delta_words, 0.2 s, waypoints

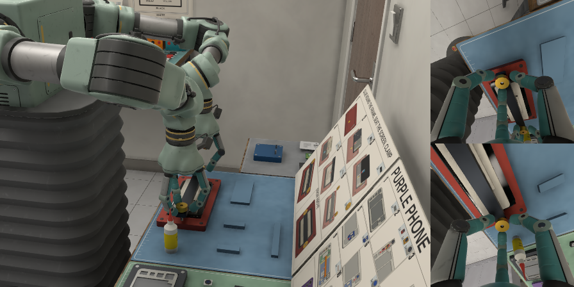R -64 530 891, 0 100 0, 40 0 -92, 32, tips 0 -24 147, 21 12 146, -21 12 146. L -31 531 1081, 0 100 0, 100 0 2, 32, tips 0 24 147, 21 -12 147, -21 -12 147. Base. Camera 583, 1 40 92, 100 -2 0

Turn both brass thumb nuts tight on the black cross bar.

R right 0 ccw 40 open 1t500500500i500499500m500501500 L right 0 ccw 40 open 1t500500500i500500500m500500500 B500500500
